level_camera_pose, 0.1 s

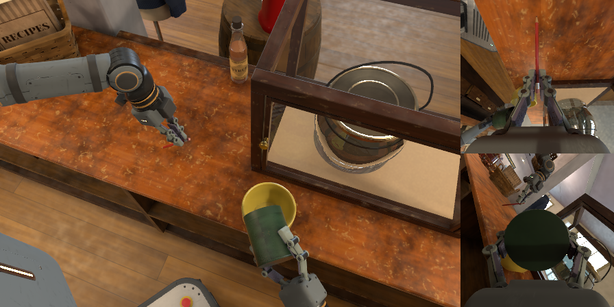R 43 747 174, -51 -23 83, 59 -80 13, 82. L -163 747 423, 28 95 -11, 37 -1 93, 6. Camera 878, -5 89 45, 100 5 0
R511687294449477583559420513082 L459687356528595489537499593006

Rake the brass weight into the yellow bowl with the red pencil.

R511687294449476583559420513073 L463686355532593484520510597006
